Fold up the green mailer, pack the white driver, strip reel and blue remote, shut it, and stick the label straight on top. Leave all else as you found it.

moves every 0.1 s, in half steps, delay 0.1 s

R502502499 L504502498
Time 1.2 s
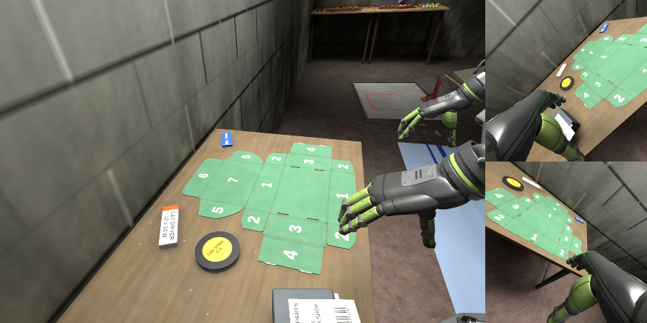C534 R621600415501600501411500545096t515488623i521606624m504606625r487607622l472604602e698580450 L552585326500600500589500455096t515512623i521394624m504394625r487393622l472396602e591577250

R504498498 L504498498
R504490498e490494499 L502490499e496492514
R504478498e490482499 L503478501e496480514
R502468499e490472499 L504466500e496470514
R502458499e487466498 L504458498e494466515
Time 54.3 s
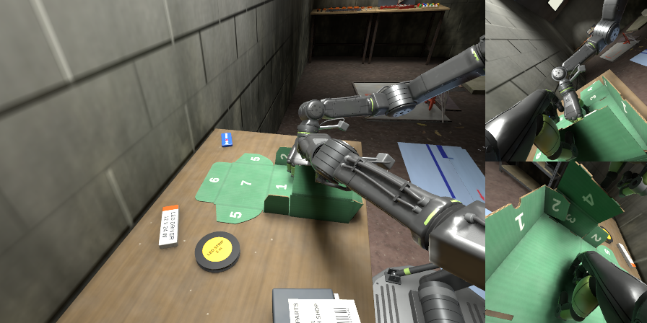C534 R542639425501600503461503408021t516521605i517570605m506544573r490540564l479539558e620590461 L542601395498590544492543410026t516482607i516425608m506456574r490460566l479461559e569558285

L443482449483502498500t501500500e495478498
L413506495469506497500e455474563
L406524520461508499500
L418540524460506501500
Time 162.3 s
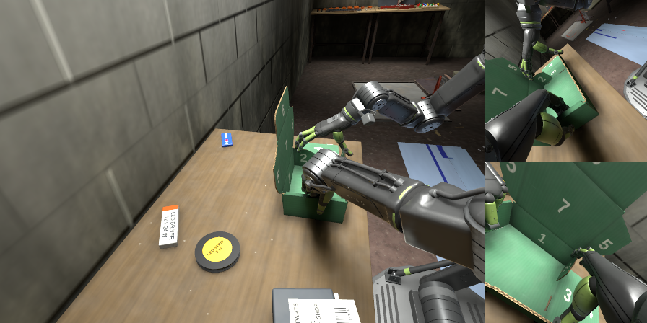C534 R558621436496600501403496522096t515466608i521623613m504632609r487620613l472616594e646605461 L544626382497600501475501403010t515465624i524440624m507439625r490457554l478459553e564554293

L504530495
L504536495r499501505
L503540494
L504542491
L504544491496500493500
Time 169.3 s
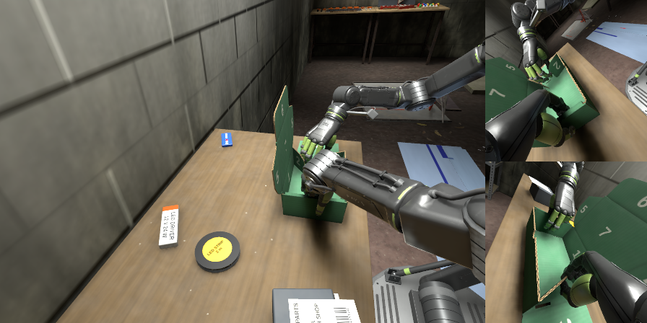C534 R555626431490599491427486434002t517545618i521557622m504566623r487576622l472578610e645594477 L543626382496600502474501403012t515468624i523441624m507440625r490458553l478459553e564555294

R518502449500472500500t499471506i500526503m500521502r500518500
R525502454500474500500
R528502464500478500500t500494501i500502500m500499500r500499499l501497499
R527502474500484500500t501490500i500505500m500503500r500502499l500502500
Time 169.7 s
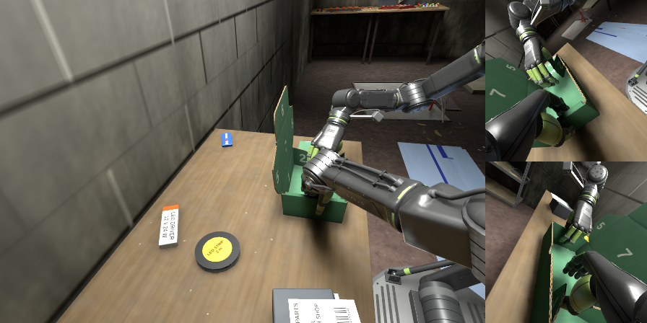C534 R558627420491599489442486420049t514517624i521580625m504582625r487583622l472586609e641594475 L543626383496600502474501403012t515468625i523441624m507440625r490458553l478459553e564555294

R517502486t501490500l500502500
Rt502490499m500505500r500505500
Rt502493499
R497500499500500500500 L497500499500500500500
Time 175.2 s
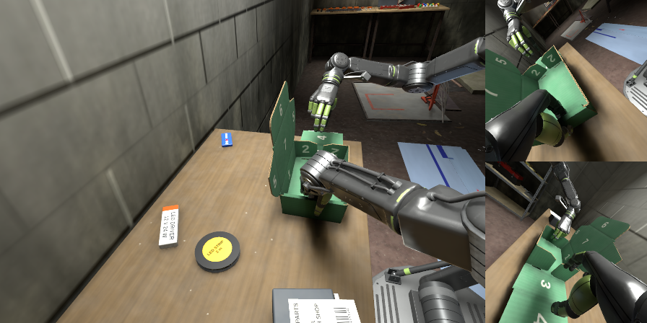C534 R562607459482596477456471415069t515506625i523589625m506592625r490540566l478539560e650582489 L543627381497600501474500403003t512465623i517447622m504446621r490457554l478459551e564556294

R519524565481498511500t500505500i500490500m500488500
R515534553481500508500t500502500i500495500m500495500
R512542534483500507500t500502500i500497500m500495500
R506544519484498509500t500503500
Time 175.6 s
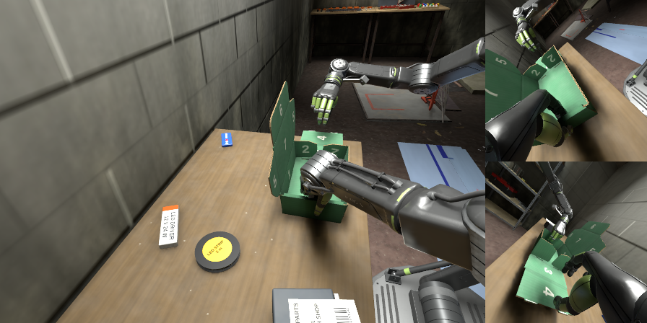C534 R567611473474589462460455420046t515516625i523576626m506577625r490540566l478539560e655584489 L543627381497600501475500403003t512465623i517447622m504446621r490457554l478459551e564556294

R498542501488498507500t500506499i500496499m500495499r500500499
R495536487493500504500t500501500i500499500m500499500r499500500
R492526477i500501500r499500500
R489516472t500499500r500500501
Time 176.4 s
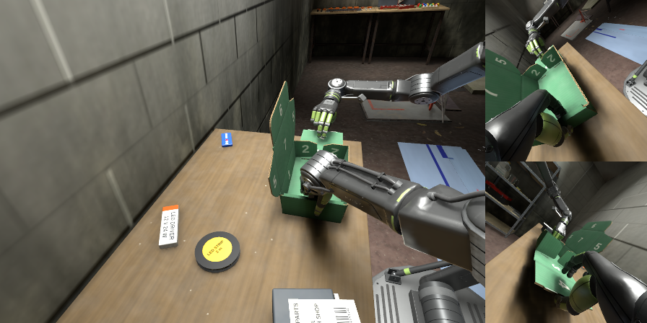C534 R566622468470583453463445425042t515518624i523575625m506575625r490540567l478539560e653590483 L543627381497600501475500403003t512464623i517447622m504446621r490457554l478459551e564556294

hold
R497500499
hold
hold
L504522503497506495500t506467484i503511495m501510495r500500502
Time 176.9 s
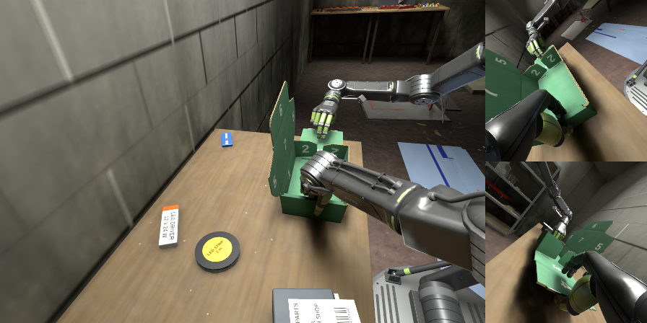C534 R566623467470583453463445425042t515518624i523575625m506575625r491540566l478539560e653591483 L543627381497600501475500403003t512464623i517447622m504446621r490457554l478459551e564556294

L498506508497512495500t502488496i501504498m501503498r500500501
L496494509500508496500t500501500i499499500m500499500
L500484504t499504500i498498500m499497500
L503476501t499505499i499496500m499495500r500500499e496482500
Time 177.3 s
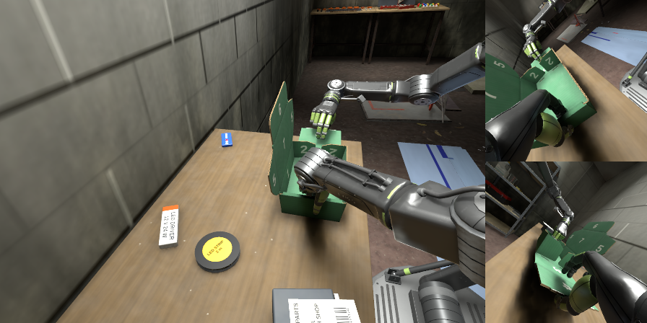C534 R565623467471583453463445425042t515518624i523575625m506575625r491540566l478539560e654591483 L542626383500600500469500405005t513465624i518445623m505445621r490457554l478459551e563556296

L504476498t501513500i500484502m500484503r500502504l500501501e496482500
L505484497t502512500i502479502m500487503l501502505e498494501
L504492498t503511501i506479502r500502508l501501504
L501496497t503506500i505488501m501497501r500501504
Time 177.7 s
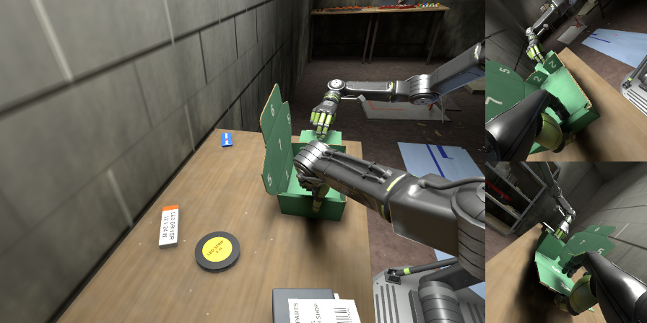C534 R565623467470583453463445425042t515518624i523575625m506575625r491540566l478539560e654591483 L542622383500600500469500405032t513478624i517431624m504432624r490459557l478460553e563553296

Lt501499500i504503500l500500502
Lt500496500i502508500m502498501r500500502
Li501508500l500500502
Lt500497500m502499501r500500502
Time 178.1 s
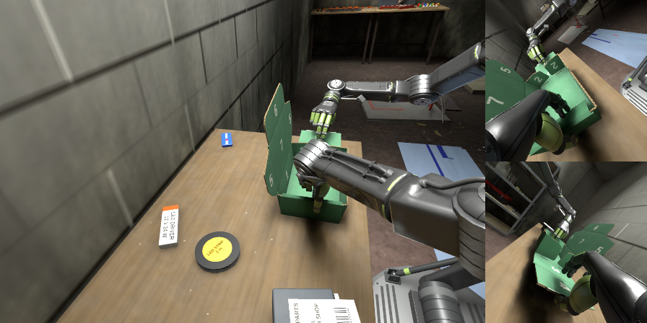C534 R565623467470583453463445425042t515518624i523575625m506575625r491540566l478539560e654591483 L542622383500600500469500405039t515481624i523425625m505429625r490460562l478460557e563553295

Lm502500501r500500502l501500502
L503500496m501501500r500500503l501501502
L502500495t500493499i500503499m499504498r500500501l501501500
Lr500500498l501500498
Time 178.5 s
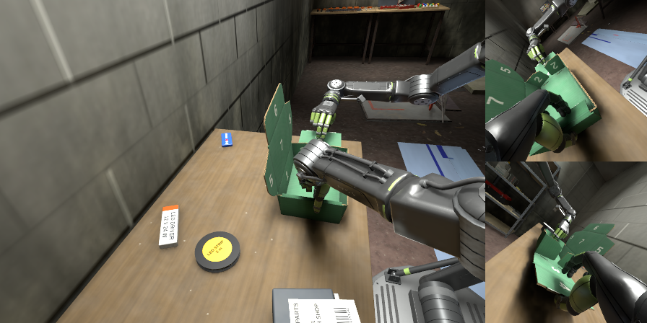C534 R565623467470583453463445425042t515518624i523575625m506575625r491540566l478539560e654591483 L542622383500600500469500405036t515479624i523428625m507427626r490460565l478460559e563553295

Li500504500m499504499
Lt501494499i500503500m500504500r500500497l501500497
Lt501493499i500504500r500500497l500500498
Lt500494499l500500498
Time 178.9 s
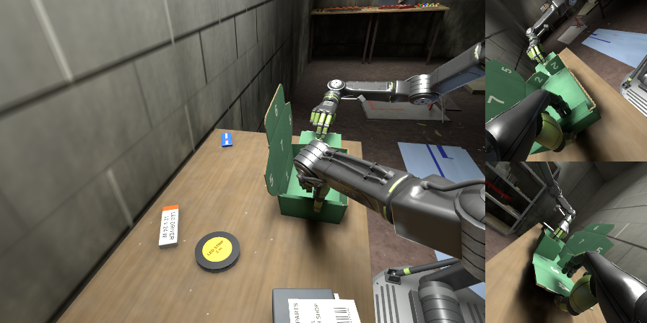C534 R565623467470583453463445425042t515518624i523575625m506575625r491540566l478539560e654591483 L542622382500600500469500405031t515476624i523430625m506430625r490460563l479461557e563553295

Lt500496500i500502500r500500497l500500498
Lt500498500i500501500m500501500r500499498l500499498
R500500496508500498500t500495500i500505500m500505500 L504502498497500504500t501489498i499505499m500505499r500499500l500499500
R492506490520498491500t500494500 L506506494496498514500t501486496i499506498m500506498
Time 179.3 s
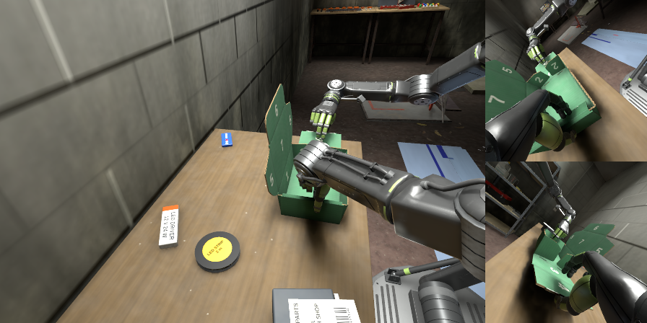C534 R565623467470583453463445425042t515518624i523575625m506575625r491540566l478539560e654591483 L542622382500600500469500405029t515475624i524432625m506431625r490460559l479460554e563553295

R489510488531498485500t500494500 L509510495496496518500t501483496i499508498m500508498
R491510484534500484500t500496500m500502500 L508510498497498520500t501484496i499508498m500509497
R494508485536502483500 L507510501495500521500t502485496i499509498m500510497
R494508485538502482500 L507512501494498522500t502484496m499510497
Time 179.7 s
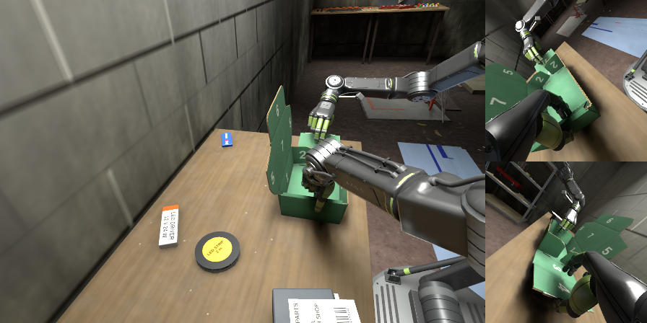C534 R564626466479593470459464416054t515511624i523580625m506580625r491540566l478539560e652588485 L543623382488599498471495404023t514471623i523433625m507432625r490459560l478460555e563551293

R494510485538502482500t500502500 L506514499494498522500t503483495i499510498
R494512485536502483500 L504518495494498519500t503480494
R494512485535502481500t500506500 L502520492494498519500t504478493
R494514485535502481500t500507501 L501522490493498520500t505476492
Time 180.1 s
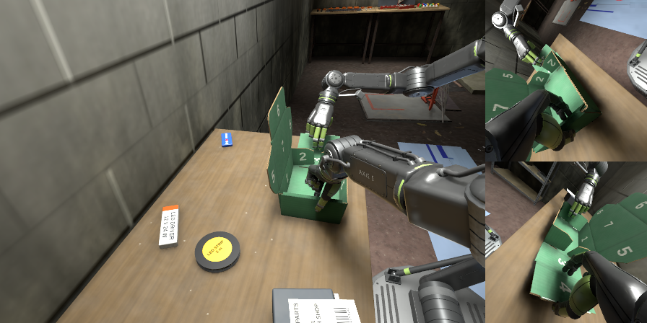C534 R563629465493600499455496411058t515507624i523580625m506580625r491540566l478539560e648584487 L543623383473596495474488404022t513473624i523436624m506436625r490459560l478460555e563549293

R494514485534502484500t501509501 L500524488493498520500t504476492i499509497m500509496r500500499
R496512484529502486500t501511501 L500526488495496521500t504475491i499510497l500500499
R497510486523500488500t501507500i500499500m500498499 L500526487497496515500t505473491i499511497m500509496r500499499
R496508489518500490500t502518499i500492499m500491498r499501498l501500498
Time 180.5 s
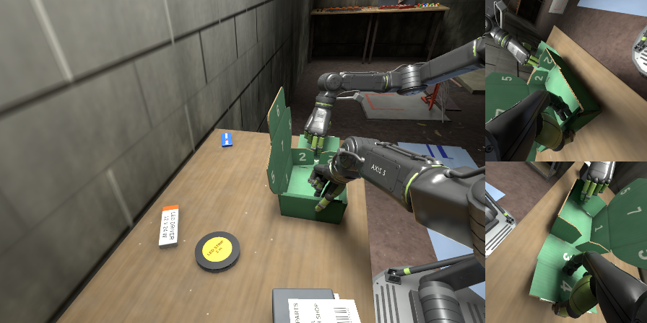C534 R563631465506597523454523414058t514507625i523580625m506581625r491540566l478539560e641582485 L543624383459591493478483404023t512474624i523435624m506437624r490459560l478460554e563550293

R497510490512500493500t503532495i499485498m499485497r500500497 L498524488495500503500t506471490i499512497m499510496
Rt503541492i499482497m499482496l501500497 Lt506470489
R502512495501500497500t503536494i499486498m499484496r500500497
Rt502518496i499489498m499482496r500500497l501500497 Lt506468488i499514496m500511495r500500499l501500499
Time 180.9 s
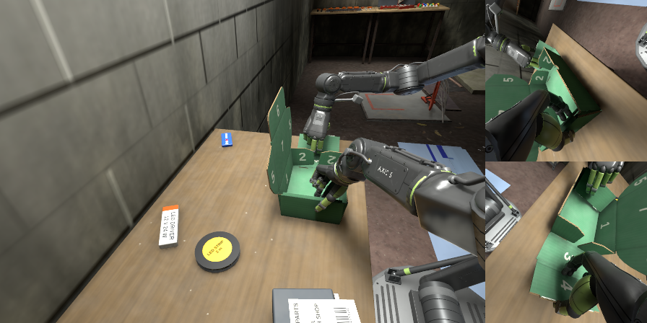C534 R562631463509594532455532417036t515522623i523570624m506576625r490540564l479539557e637582484 L544624383455589494479483404022t512473624i523435624m506437624r490458559l478460554e564551292

Rt499496502i500493500m500487498
Rt498489503i500496500m500490499r500500497l500500498 L496522489493498499500t507467487m500512495
Rt498488504i500499501m500493500l500500498 Lt507466486i499515495m499513494l500499499
Rt500491502i500501501m500495500r500500497l500500498 Lt507465485i499516495r499499499
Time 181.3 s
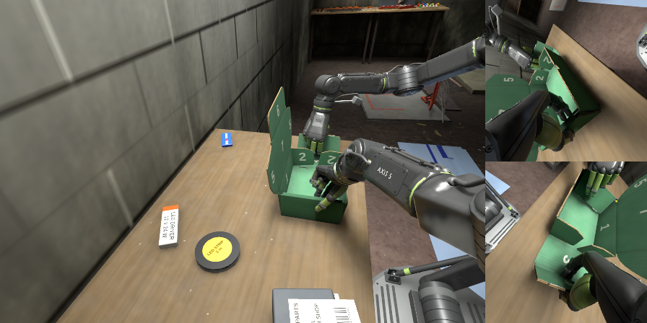C534 R561632462509595531455532416019t516534621i523564624m506570625r491540561l479539555e637582483 L543624383456590495479484404022t512473624i523435624m506437624r490458558l479460553e564551292

Rt501494501i500502500m500496499r500501498l500501498
Rt501496500i500502500m500496499l500501499 Lt507463484i498517495m500514494
Rt500497500m500496499r499502501l500501501
Rt500497501i500502501m500496500r499501502l500500502 Lt507461483i498518494m500515494r500500499
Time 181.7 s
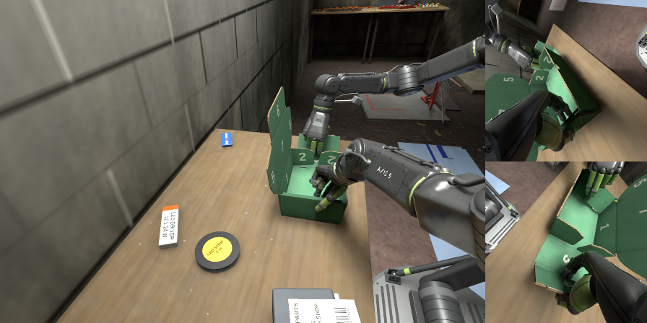C534 R562631462509595531455532416031t515523623i523566624m506572625r491541558l479540552e637582484 L543624383456590495479484404022t512473624i523435624m506437623r490457558l478459552e563551292

Rr500500503l500500503 Lt507461481m500515493
Rm500496500 Lt507460481i498519493m499516493l500500499
R507504508t500496501i501505501m500501501r500500502 Lt507459480
R507500508t500487501i501516501m500512501r500500502l500500502
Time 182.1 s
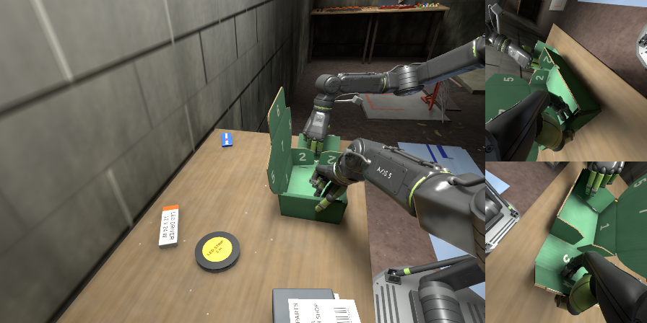C534 R562631462509595531455532417036t515519624i523568625m506572625r490541561l478540555e637582484 L543624383456590495479484404021t513472624i523435624m506437623r490458557l478459552e564551292

R506496506t500481500i501525500m500521500r499500503 Lt508458478i498520492m500517492r500499499
R504488503t500482499i500523499m500521499r500500502
R499470498484502504500t501486499i500522498m500517499r500500502l500500502
R497450499466506514500t501492499i499512498m500506499r500500502
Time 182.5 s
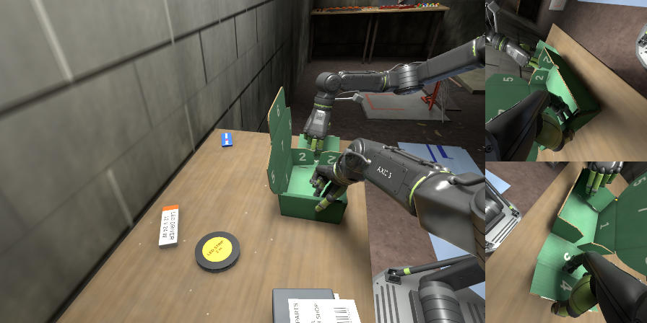C534 R563630464510594532455533417073t514502625i524589626m506591626r490541564l478540557e637581484 L543624383456589494479483404021t512472623i523435624m505438623r490457556l478459551e564551292

R500438496463516520500t500498500i500502500m500501500e543494524
R503436489467528518500t500502500i500498500r500499501
R505446479474538514500i500496501m500499500r500499501l501499501
R506460469482544512500t500502500
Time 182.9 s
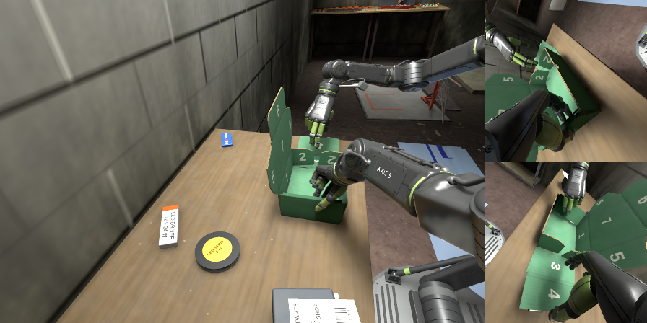C534 R562618461500600507442506419087t515496624i524598625m506597625r490541565l478540559e645580489 L543624383456589494479484404021t512472623i523435624m505438623r490457556l478459551e564551292

R507468467487548509500 L499522489
R506472465489550508500
R505480463490550508500
R503488460492550507500
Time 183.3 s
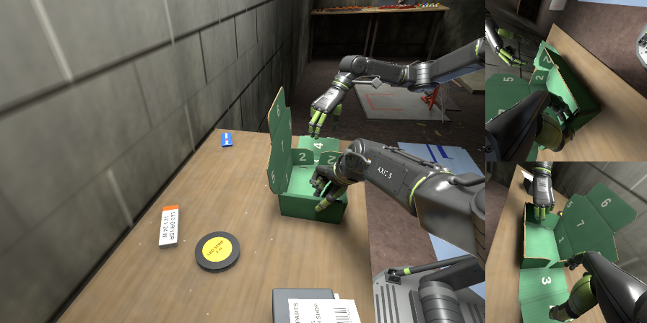C534 R563610454492600498417492444084t515498624i524596626m506596625r490540566l479539559e655583490 L543624383456589495479484404021t512472623i523435624m505438623r490457556l478459551e564551292

R501492456495552507500
R500496454497552506500
R499500457498552505500
R498502458498552505500
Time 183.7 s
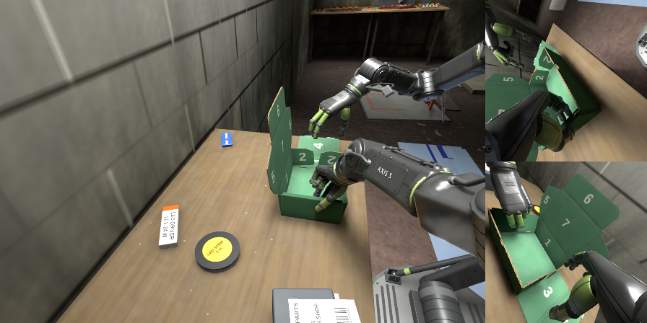C534 R563608445485599499403485480083t515498624i523596626m506596625r490540566l479539559e656590484 L543624383456589495479484404021t512472623i523435624m505438623r490457556l478459551e564551292

R499500460498550505500
R499500464498546505500
R499500473500532504500
R499500485501518502500
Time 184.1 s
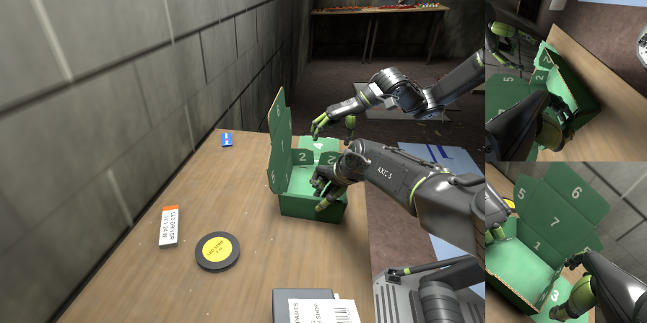C534 R563609437481598503404480517083t515498624i523596626m506596625r490540566l479539559e651601470 L543624383456589495479484404020t512472623i523435624m505437623r490457556l478459551e564551292

hold
R500500500500502500500
hold
hold
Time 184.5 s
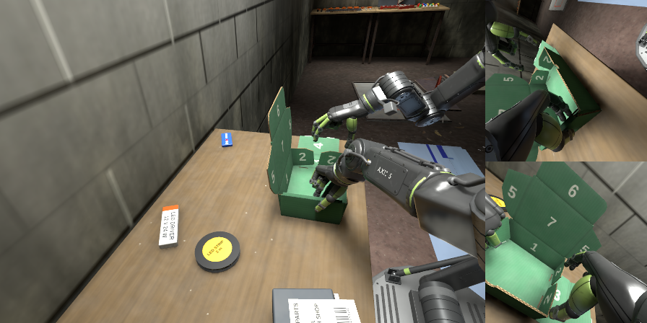C534 R563609435480598505406479525083t515498624i523596626m506596625r490540566l479539559e649603467 L543624383456589495479484404020t512472623i523435624m505437623r490457556l478459551e564551292

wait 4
R500498500
hold
hold
hold
Rt500497500i500504499m500501500
Rt500487497i499515494m499509497r500500509l500499504
Rt499477492i498523490m499517494r497518537l500503524
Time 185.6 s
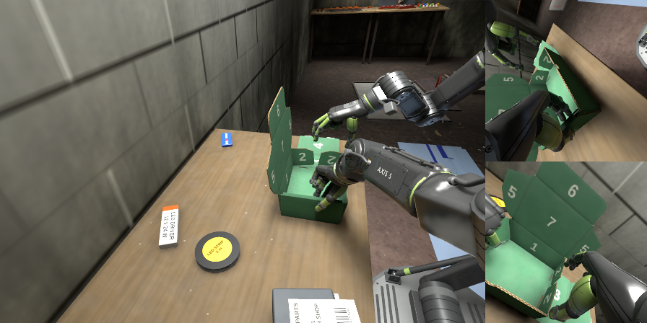C534 R563609435480598505406479525084t515497624i524596626m506596625r490540566l479539559e650603467 L543624383456589495479484404020t512472623i523435624m505437623r490457556l478459551e564551292

Rt500472485i498529484m498527488r496558547l495531544
Rt501477484i498521486m498526486r495580531l490572532
Rt497488489r498573504l490582501
Rt500496495r502540490l496555484
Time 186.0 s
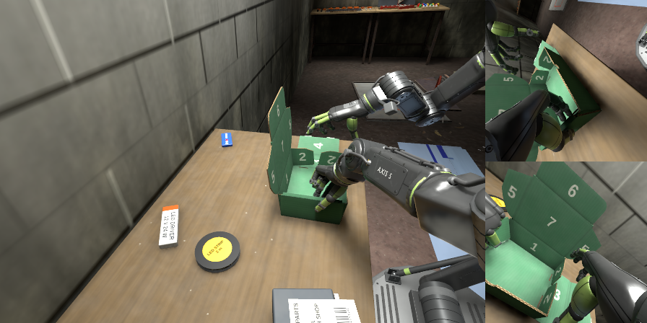C534 R563609435480598505406479525096t515469612i521626611m505622614r486588616l474566604e650603467 L543624383456589495479484404020t512472623i523435624m505437623r490457556l478459551e564551292

Rt500499498i500501499r502516492l501519486
R499500498t502502502i500497503m500496503r502500502l502500499
R494520494500504500500t501504504i500495504m500495504r501498503l502497503
R492542489500512500500t500504504i500495504m500495504
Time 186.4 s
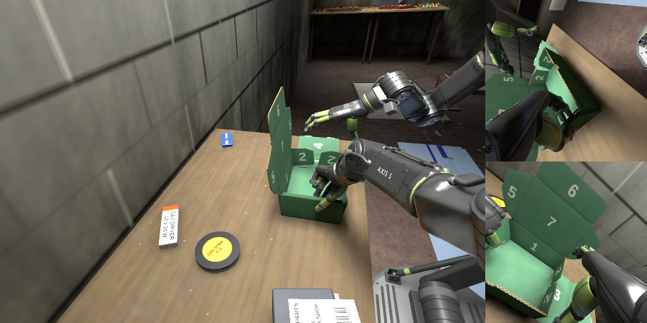C534 R563609435480598505406479525096t515464607i521629607m504629609r487628606l471620589e650603467 L543624383456589495479484404020t512472623i523435624m505437623r490457556l478459551e564551292

R492546490500512500500t500505504i500495504m500495504r500495504
R493536492500508500500t500504504i500496504m500495504
R490520499499504498500i500496503
R486508503500502496500t500503502i500497503
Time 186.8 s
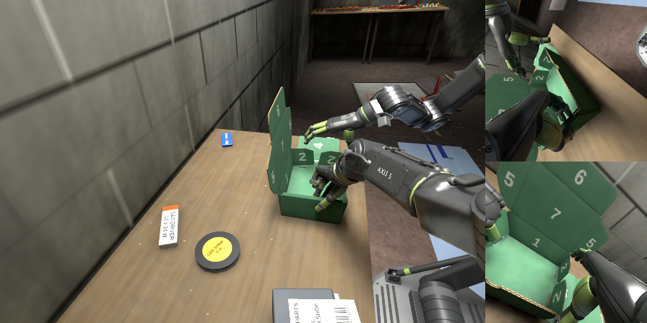C534 R562617433480598507408479532096t515470612i521623613m504623615r488622611l471618592e651606462 L543624383456589495479484404020t512472623i523435624m505437623r490457556l478459551e564551292

R482502505500502496500i500499501
R482500505498500496500t500506503i500495503m500497501
R486500503498500496500t500501500i500499500m500500501
R488500502m500501500
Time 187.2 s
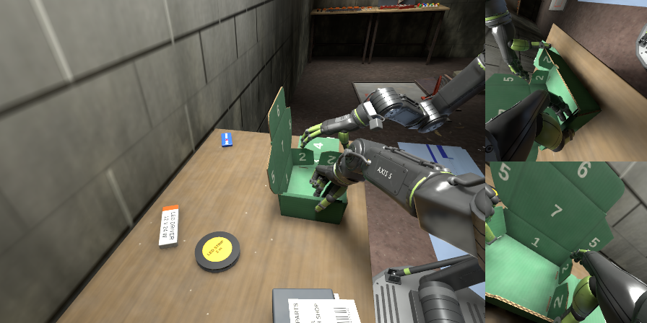C534 R558619434483598506407482533096t515473614i521620616m504620616r488621612l471618592e648605461 L543624383456589495479484404020t512472623i523435624m505437623r490457556l478459551e564551292

hold
R496498502m500500499
hold
R498498501500500500500t500500501
